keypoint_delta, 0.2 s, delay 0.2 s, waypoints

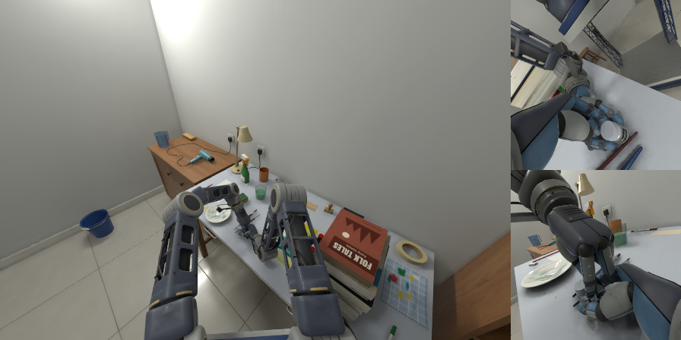R -73 777 577, -83 45 32, 36 0 93, 21, tips 13 20 105, 21 55 106, 6 54 105, -8 36 47. L -64 756 572, 0 100 0, -69 0 72, 0, tips 13 -52 94, 21 -40 104, 4 -35 98, -9 -36 47. Camera 794, 0 56 83, 100 0 0

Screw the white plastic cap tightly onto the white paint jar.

R501499498495502485509501520t499492500i500511500m501511500r500499504 L496502502466499516534499485t498539510i501476503m501473506r501502508
